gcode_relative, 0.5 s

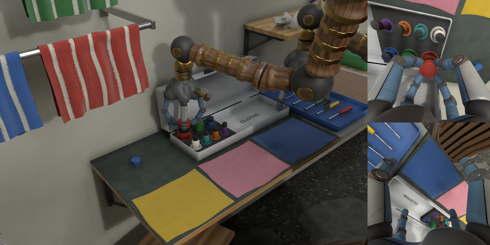R 402 -65 950, 0 0 -100, 0 100 0, 195, tips 0 -110 179, 109 0 179, 0 109 179, -109 0 179. L 638 284 879, 7 0 -100, -81 58 -5, 43, tips 0 32 178, 32 0 178, 0 -31 178, -31 0 178. Base. Camera -261 929 1541, 70 -50 -52, -60 -80 -5

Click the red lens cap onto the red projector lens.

T2 G91 G1 X1.0 Y0.6 Z-3.4 A0.0 B0.0 C0.0 S28.7
T2 M100 (middle) -1.5 -0.8 0.3
